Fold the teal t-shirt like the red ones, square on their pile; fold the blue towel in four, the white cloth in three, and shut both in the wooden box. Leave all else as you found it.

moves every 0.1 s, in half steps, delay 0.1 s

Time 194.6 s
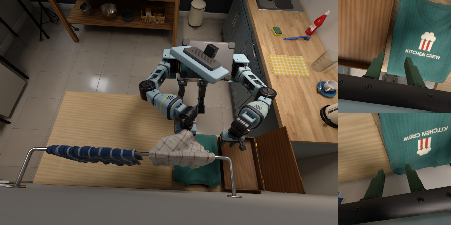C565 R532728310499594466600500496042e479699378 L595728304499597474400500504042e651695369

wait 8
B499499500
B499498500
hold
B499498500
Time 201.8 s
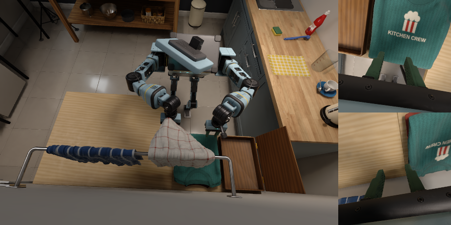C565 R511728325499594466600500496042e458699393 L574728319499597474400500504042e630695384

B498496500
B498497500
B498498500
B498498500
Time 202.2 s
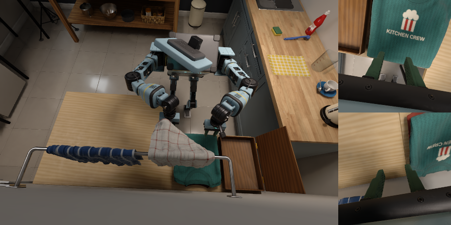C565 R510728326499594466600500496042e456699394 L573728320499597474400500504042e629695384

B499498500
B499498500
hold
B499499500
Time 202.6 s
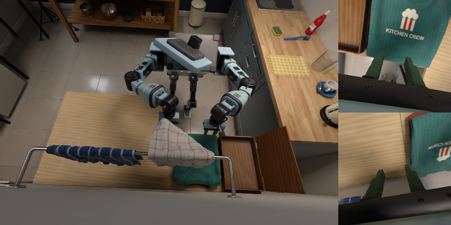C565 R509728326499594466600500496042e456699394 L572728320499597474400500504042e628695385

hold
hold
B500499500
B499498500
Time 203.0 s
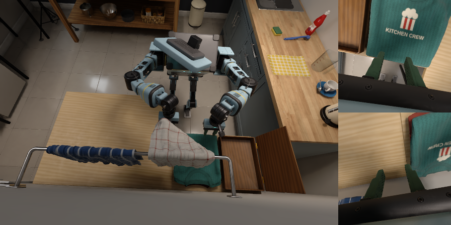C565 R509728327499594466600500496042e455699395 L572728320499597474400500504042e628695385

hold
B498497499
B498496499
B497496500
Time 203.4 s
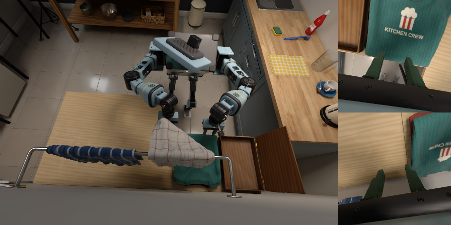C565 R508728327498594466600500496042e454699395 L571728321499597474400500504042e627695386

B497496501
B497496500
B498497500
B498497500
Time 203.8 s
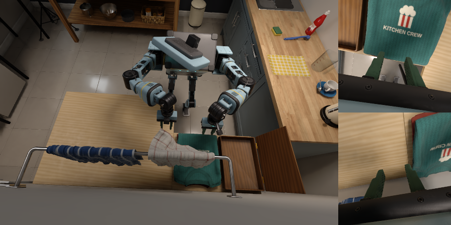C565 R506728329499594466600500496042e453699396 L569728322499597474400500504042e625695387

hold
B499499500
B500498500
B499494500
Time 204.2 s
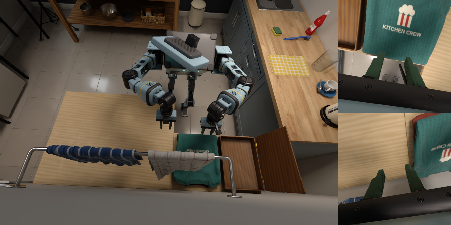C565 R506728329499594466600500496042e452699397 L568728323499597474400500504042e624695388

B498487500
B497480500
B497474500
B496470500
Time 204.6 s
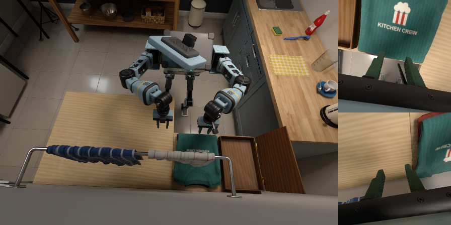C565 R499728330498594466600500496042e447699398 L562728324499597474400500504042e620695389

B495467500
B495467499
B496468499
B496472500
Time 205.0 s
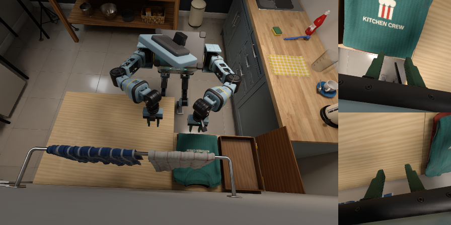C565 R487728333499594466600500496042e433699401 L550728326499597474400500504042e606695391

B497477500
B498483500
B499491500
B499497500
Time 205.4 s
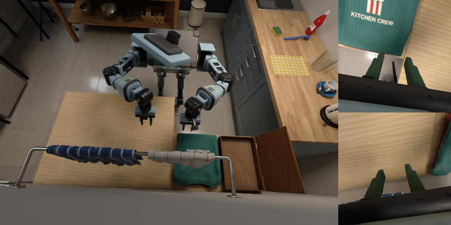C565 R476728335499594466600500496042e423699403 L539728328499597474400500504042e595695393

B500497500
B500494500
B500489500
B500485500
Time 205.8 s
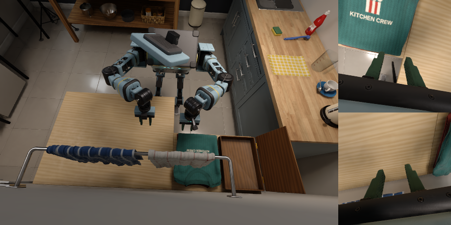C565 R475728335498594466600500496042e421699403 L537728328499597474400500504042e594695393

B500481500
B500478500
B500475500
B500472500
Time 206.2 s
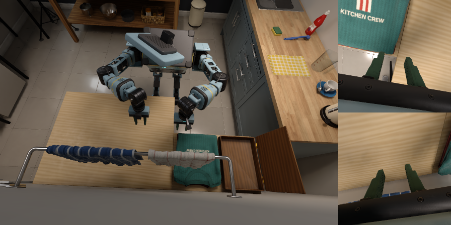C565 R467728335498594466600500496042e414699403 L530728329499597474400500504042e586695394

B500469499
B500467499
B499466500
B499464500
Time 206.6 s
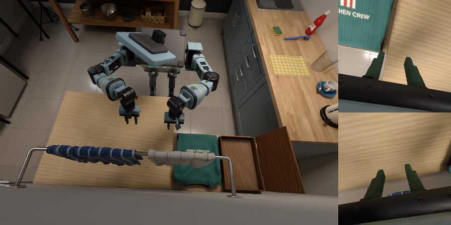C565 R452728336498594466600500496042e400699404 L515728329499597474400500505042e573695394

B500463500
B500462500
B500461500
B500461499
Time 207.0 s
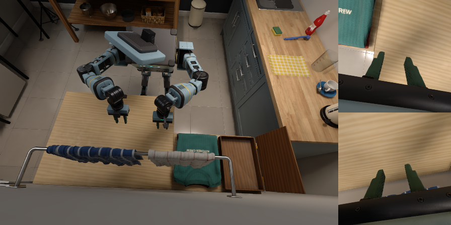C565 R436728337498594466600500496042e384699405 L498728330499597474400500504042e557695395

B500462499
B500462500
B500463500
B499465500
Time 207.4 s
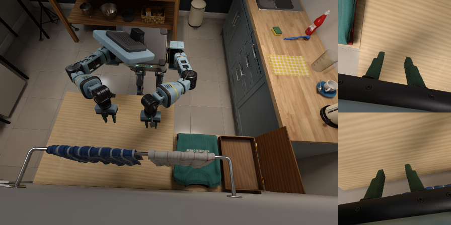C565 R419728338498594466600500495042e368699406 L482728331499597474400500505042e540695396

B499467500
B500469500
B500471500
B500474500
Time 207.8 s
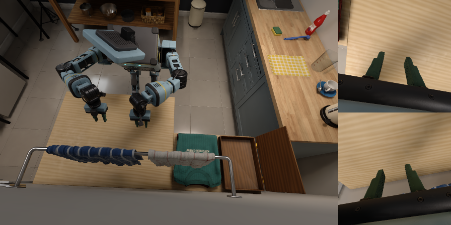C565 R405728339498594466600500495042e353699407 L467728332499597474400500505042e526695397

B500477500
B500481499
B500484499
B500488500
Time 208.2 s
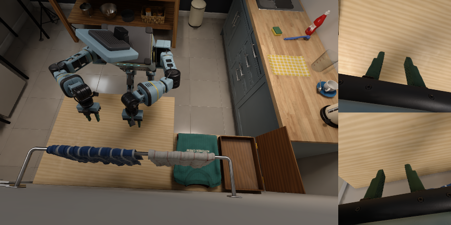C565 R395728339498594466600500495042e343699407 L458728333499597474400500505042e515695397

B500491500
hold
hold
hold
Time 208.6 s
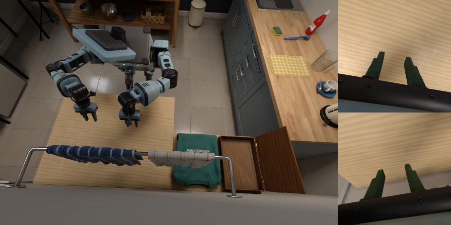C565 R392728340498594466600500495042e339699408 L454728333499597474400500505042e511695397

hold
hold
hold
R500500500500506497500 L504500502499500501500
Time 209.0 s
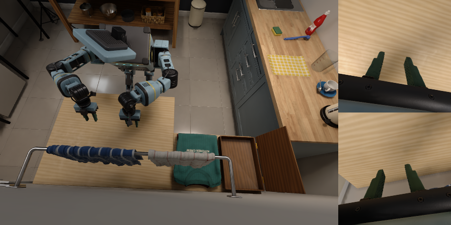C565 R392728340498594466600500495042e339699408 L455728333499597474400500505042e511695397

R500500503499510493500 L508502503494502503500
R500500503498512491500 L513502505493502504500
R500500503499514490500 L513500505493502504500
R500500503498516489500 L513500505494500503500
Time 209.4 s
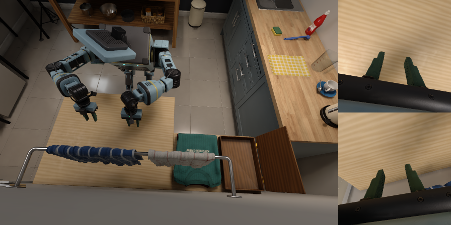C565 R392728340500594465599496489042e338700408 L456729333497596471400499506042e515695398

R497502503498518489500 L513502502493500504500
R497502503498518489500 L514502504493502504500
R499500501499518487500 L515502505493502504500
R499500501499520487500 L515502505491502505500
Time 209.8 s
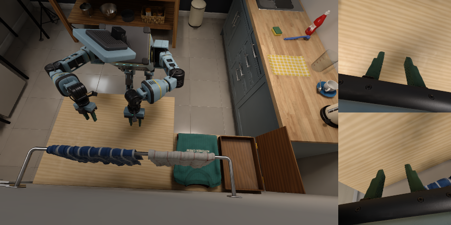C565 R392728341504593463596486475042e335701409 L460729334494594465400496507042e522696400

R499500501498520486500 L515502502491502505500
R499502501498520486500 L515502502491502505500
R496502501498522486500 L515502502490502504500
R496502501498522486500 L515502502488502505500
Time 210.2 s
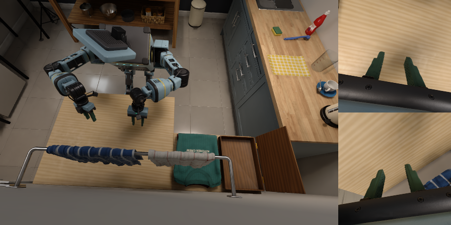C565 R391728341508592461589476461042e333702410 L463729335490591459401493509042e529697402

R497502500497522484500 L515502502490502507500
R497502500497524484500e485502508 L515502502490502507500
R497502500497526484500 L515504502488504505500
R494500500498526483500 L513502502488504505500
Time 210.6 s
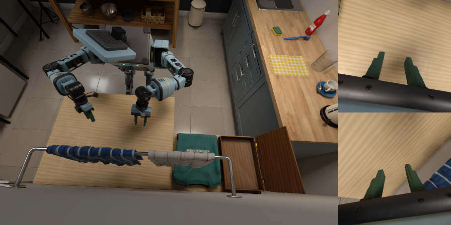C565 R391729341511590457577465447042e329704411 L466730335485587452401489511042e536700404

R496502498498524483500 L511502501490502507497
R494502497498524483500 L510504499488502505500
R494504500498526483500 L510504499488502505500e525504515
R494504500497526481500 L508502500488504505500
